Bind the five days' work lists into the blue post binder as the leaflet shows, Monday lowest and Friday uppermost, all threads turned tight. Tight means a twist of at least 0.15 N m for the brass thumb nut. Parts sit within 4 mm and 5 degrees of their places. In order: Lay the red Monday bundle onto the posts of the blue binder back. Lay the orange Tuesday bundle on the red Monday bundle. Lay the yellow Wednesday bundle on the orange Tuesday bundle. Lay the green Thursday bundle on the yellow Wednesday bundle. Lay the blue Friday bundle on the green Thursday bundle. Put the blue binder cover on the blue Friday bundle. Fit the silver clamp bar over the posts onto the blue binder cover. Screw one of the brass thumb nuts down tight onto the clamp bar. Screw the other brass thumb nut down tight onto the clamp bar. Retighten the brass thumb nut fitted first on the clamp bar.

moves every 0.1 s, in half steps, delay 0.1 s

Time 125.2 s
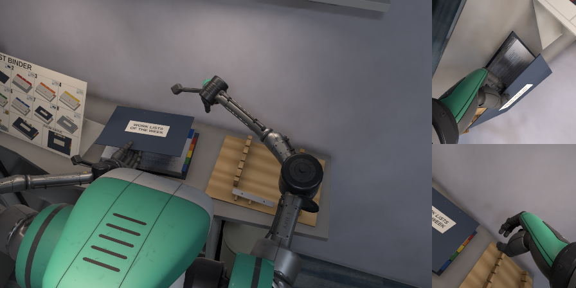C551 R501730475500599511503489599018t515530625i524563626m506563625r490540566l479539559e556690380 L437771465537495593507400493000t515459624i521446626m504448624r487451621l472449609e358715379

hold
hold
L500506500501502502500
L501514502499502503500
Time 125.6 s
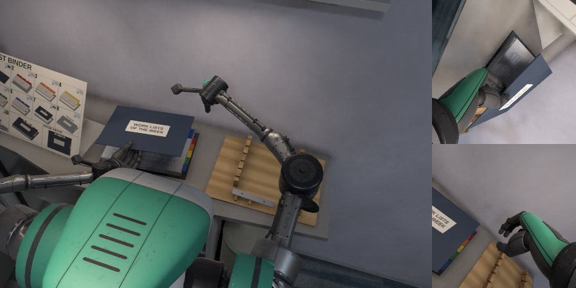C551 R501730475500599511503489599018t515530625i524563626m506563625r490540566l479539559e556689380 L437772465538496593507401492000t515459624i521446626m504448624r487451621l472449609e359715379

L501524502499502503500
L501528504499502503500
L501528502497502505500
L501522502
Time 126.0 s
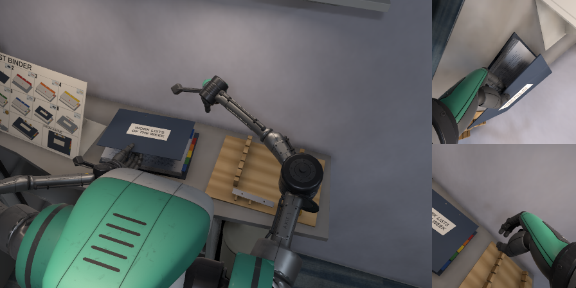C551 R501730475500599511503489599018t515530625i524563626m506563625r490540566l479539559e556690380 L437777466539498592509401494000t515459624i521446626m504448624r487451621l472449609e360717381

hold
L500502500
hold
hold
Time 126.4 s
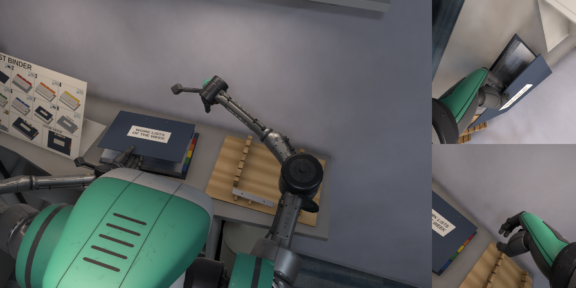C551 R501730475500599511503489599018t515530625i524563626m506563625r490540566l479539559e556689380 L437779466539499592510401495000t515459624i521446626m504448624r487451621l472449609e360717381

L500504500502500499500t501465480r501503499
L500508500504500499500
L500510500502500499500
L500508500500500500500
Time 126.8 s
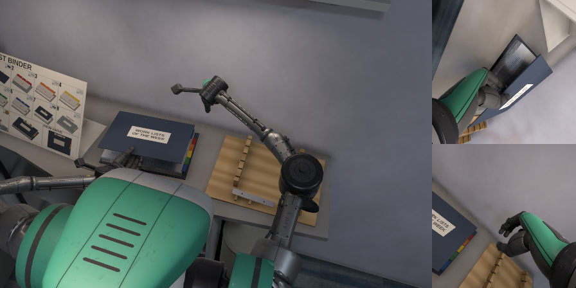C551 R501730475500599511503489599018t515530625i524563626m506563625r490540566l479539559e556690380 L437780466539498592510401493000t515459624i521446626m504448624r488450622l472449609e361718382

L502506499498500501500
L506502500496500501500
L503500501496500499500
L499498503496500499500
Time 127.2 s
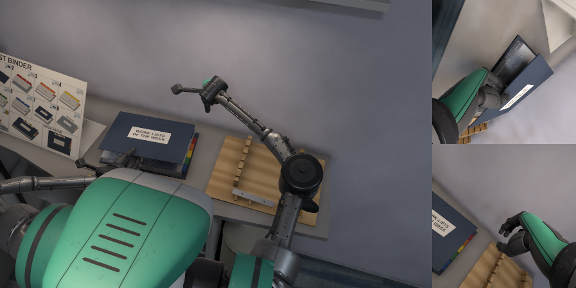C551 R501730475500599511503489599018t515530625i524563626m506563625r490540566l479539559e556690380 L438781466539500592511401496000t515459624i521446626m504448624r488450622l472449609e361718382

L492498502496500501500
L494496500
L497498497498500501500
L503498495496500499500
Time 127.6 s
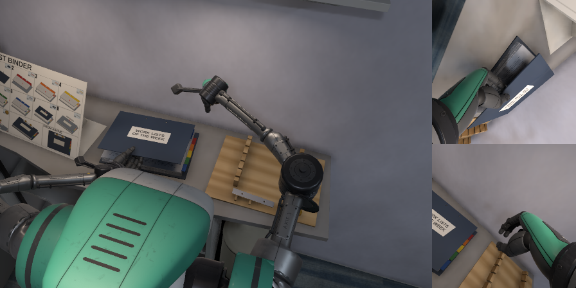C551 R501730475500599511503489599018t515530625i524563626m506563625r490540566l479539559e556690380 L437781466539503592511401498000t515459624i521446626m504448624r488450622l472449609e361717382

L504498499
L503498501
hold
hold
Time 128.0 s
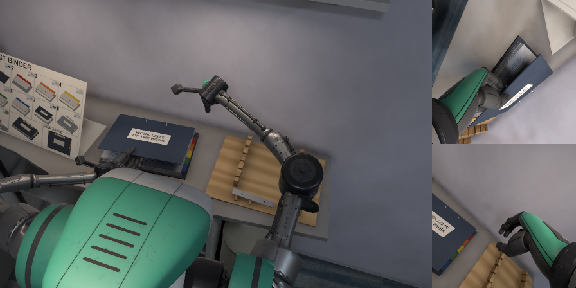C551 R501730475500599511503489599018t515530625i524563626m506563625r490540566l479539559e556690380 L437781466539505592511401500000t515459624i521446626m504448624r488450622l472449609e361717382

L500500500492500502500
L501502502484500503500
L501502502480500504500
L502504499480500504500
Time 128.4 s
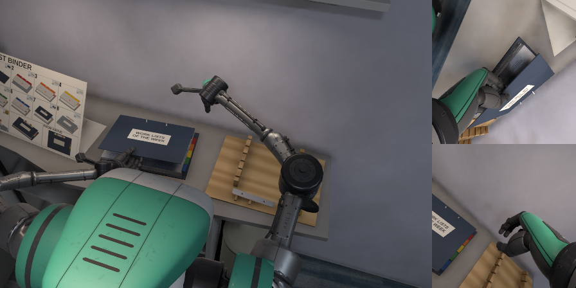C551 R501730475500599511503489599018t515530625i524563626m506563625r490540566l479539559e556690380 L437782466539511591512401507000t515459624i521446626m504448624r488450622l472449609e361716383

L500502500480500504500t501466481r501505498
L500502500482500504500
L500502500484500503500
L502502499488500502500
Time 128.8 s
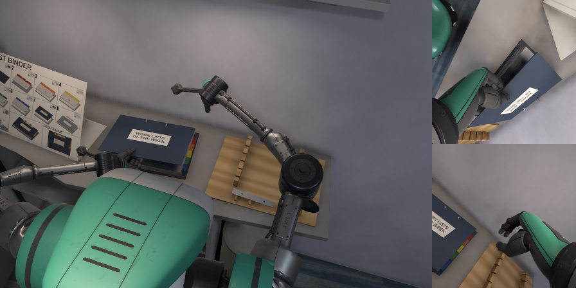C551 R501730475500599511503489599018t515530625i524563626m506563625r490540566l479539559e556690380 L437783466539525589516403521000t515459624i521447626m504447624r488449622l472449609e362714385

L500500500492500501500r501507497l501502499
hold
hold
hold
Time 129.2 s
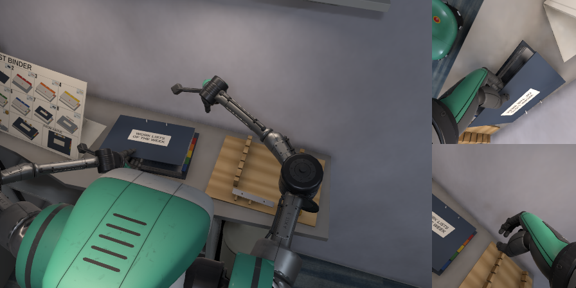C551 R501730475500599511503489599018t515530625i524563626m506563625r490540566l479539559e556690380 L437783466539528588516404524000t515459624i521447626m504447624r488449622l472449609e363714385

hold
hold
L498502501
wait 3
L500500500492498501500t500482493i499512495m500503499r500504498l500501500
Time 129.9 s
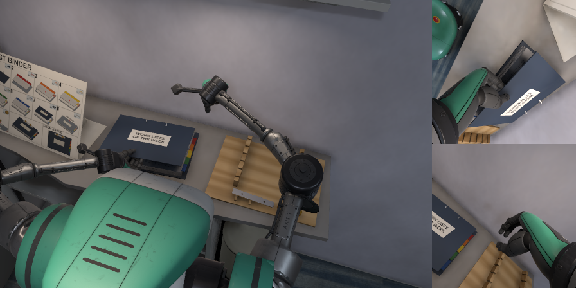C551 R501730475500599511503489599018t515530625i524563626m506563625r490540566l479539559e556690380 L437784466539528588516404524000t515459624i521447626m504447624r488449622l472449609e363714385

L500498500484498503500t500501500i500501500m500501500r500501500l499500500
L501498502475498506500i500499500m500499500r500499500l500499500e512484519
L501498502469498508500t500501500i500498500m500498500r500498500l500498500
L502498499465496509500i500497500m500497500r500497500l500497500
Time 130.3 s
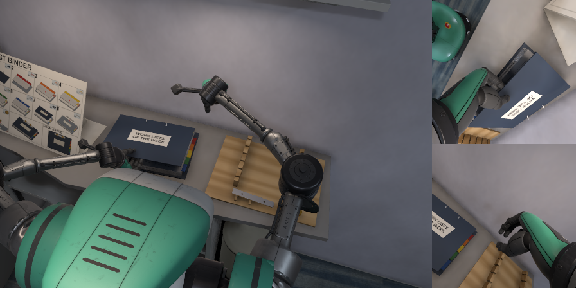C551 R501730475500599511503489599018t515530625i524563626m506563625r490540566l479539559e556690380 L437784466536542583520409538001t514462625i520445626m504446625r487447623l471446610e365712389

L503500497463498510500t500501500i500497500m500497500r500497500
L503500495464498512500t500504499i500495500m500496500r501492499l501494499
L499502492468500512500t501505499m500496500l501493499
L500502485474500510500t501504500i501497500r500495500
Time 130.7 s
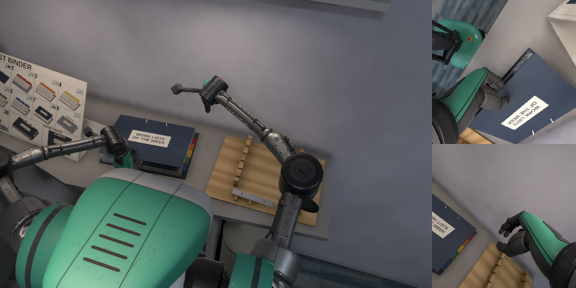C551 R501730475500599511503489599018t515530625i524563626m506563625r490540566l479539559e556690380 L437785464531563571525423558010t515466624i520440626m504441625r488440622l472440609e370711394

L498500480482500508500t500501500r500499500l501497500
L496498474489500506500
L493496471t500499500
L492484469506500498500l500501500
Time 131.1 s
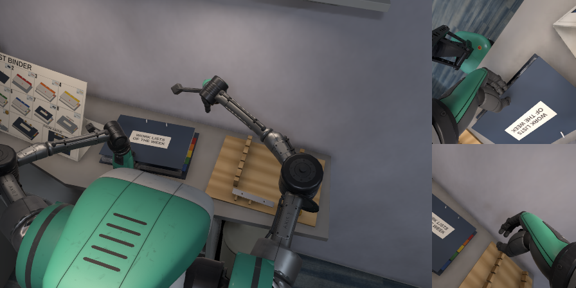C551 R501730475500599511503489599018t515530625i524563626m506563625r490540566l479539559e556690380 L436785460529571564529429565012t515467624i521439626m504440625r488439622l473437609e370710394

L492470469517500493500i500501499
L493458466524500488500
L493452465527500487500
L495458470525500488500
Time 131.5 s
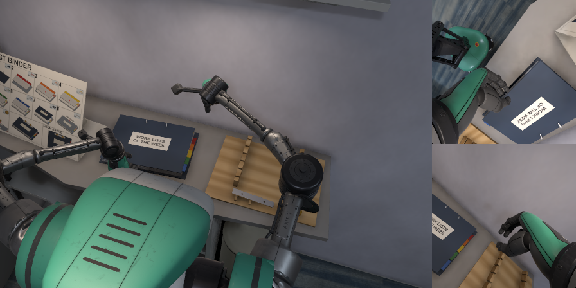C551 R501730475500599511503489599018t515530625i524563626m506563625r490540566l479539559e556690380 L435779454532561572524421556012t515467624i521440625m504440625r488439622l473437609e364709388

L495468478520500491500
L499482490511500494500
hold
hold
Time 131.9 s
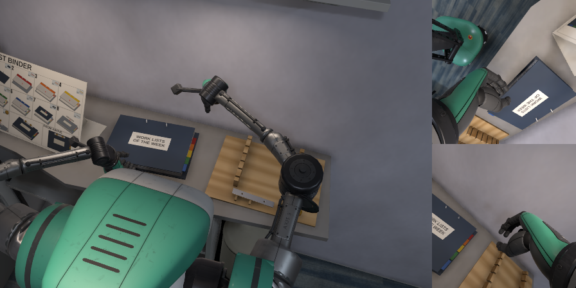C551 R501730475500599511503489599018t515530625i524563626m506563625r490540566l479539559e556690380 L434773451535550579520413546012t515467624i521440625m504440625r488439622l473437609e358708380

hold
hold
R511510488500502500500t500495500i500505500m500505500 L502486487496500499500
R524524476500504500500t500492500i500507500m500508500 L507468475491502499500
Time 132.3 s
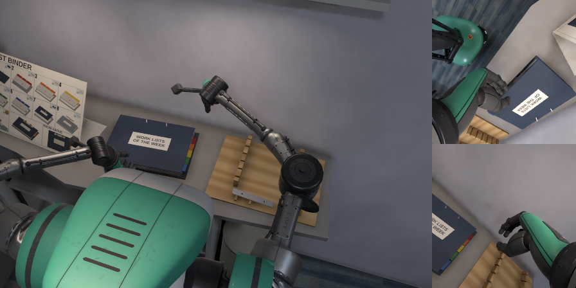C551 R502730475500599511503489599020t515529625i524565626m506564625r490540566l479539559e557690379 L434772450535551578520414547012t515467624i521440625m504440625r488439622l473437609e358708380

R546546454499508503500 L514438453480504498500
R562562438497510505500m500503500e580516455 L522416436473506496500
R575574426498512507500t500499500e589522444 L526400424467506494500
R576578423498512507500e583524440 L527396422465506495500
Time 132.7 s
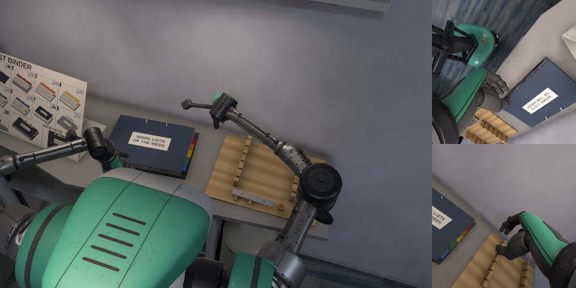C551 R511740466499599510509490599033t515523625i524570626m506571625r490540566l479539559e566692375 L437760441539560570519420557012t515467624i521440625m504440625r488439622l473437609e357706378

R575580421497512505500 L527396420465506495500
R576580423496512506500 L527396420464506493500
R576580423496512506500 L527396420464508493500
R577580421496512508500 L527396422464508493500
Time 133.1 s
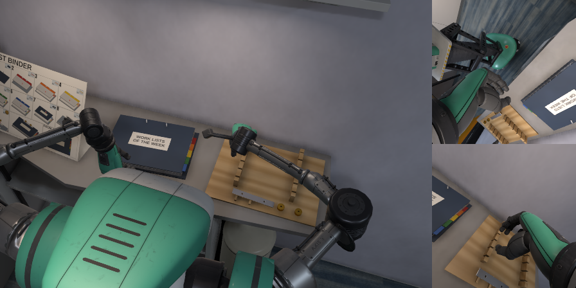C551 R528757448495599509518492598033t515523625i524570626m506571625r490540566l479539559e586700358 L444737422545574550519438576012t515467624i521440625m504440625r488439622l473437609e358700379

R577580421497512505500 L528398424465508495500e520466523
R574578424497512505500 L527402426465506495500
R563576436497510505500 L520420439472506497500
R549572449497508505500e523520446 L515444455478504497500
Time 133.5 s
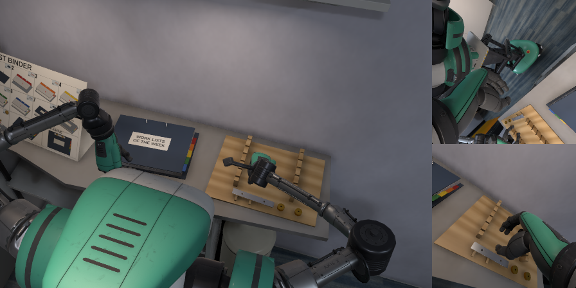C551 R542773433491599509527494596033t515523625i524570626m506571625r490540566l479539559e595707342 L449719407550581530520455587012t515467624i521440625m504440625r488439622l473437609e362694384

R530558469e508516474 L507470477
R513542487e503510491
R504522499 L500498500
R500510500
